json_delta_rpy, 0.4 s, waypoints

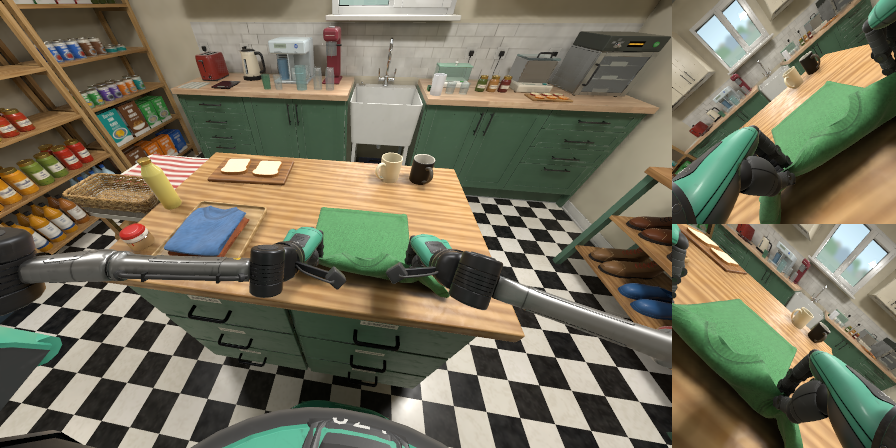R 426 -116 973, 19 3 -98, 97 14 20, 0, tips 16 39 125, 21 50 126, 7 48 126, -13 47 121, -28 49 109. L 417 111 973, 26 -4 -96, -96 11 -26, 0, tips 15 -37 126, 22 -52 126, 3 -52 126, -13 -47 122, -28 -49 109. Base. Head 9 43. Camera 94 12 1419, 70 11 -70, 15 -99 0

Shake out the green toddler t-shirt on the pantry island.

{"right": {"position": {"x": 0.2, "y": -0.6, "z": -0.2}, "rotation": {"roll": 0.0, "pitch": 0.3, "yaw": 0.0}, "thumb": {"thumb_x": 3.7, "thumb_y": 35.0, "thumb_z": -18.2}, "index": {"index_x": -2.7, "index_y": -20.0, "index_z": -10.0}, "middle": {"middle_x": -2.4, "middle_y": -11.2, "middle_z": -6.7}, "ring": {"ring_x": 0.0, "ring_y": 0.7, "ring_z": -0.3}, "little": {"little_x": 0.1, "little_y": 0.4, "little_z": 0.0}}, "left": {"position": {"x": -2.7, "y": -0.5, "z": -0.3}, "rotation": {"roll": 0.0, "pitch": -0.7, "yaw": -0.8}, "thumb": {"thumb_x": 4.6, "thumb_y": -39.7, "thumb_z": -19.7}, "index": {"index_x": -3.4, "index_y": 22.0, "index_z": -10.0}, "middle": {"middle_x": 1.8, "middle_y": 10.5, "middle_z": -5.6}, "ring": {"ring_x": 0.2, "ring_y": -0.5, "ring_z": -0.2}, "little": {"little_x": 0.1, "little_y": -0.7, "little_z": 0.0}}}
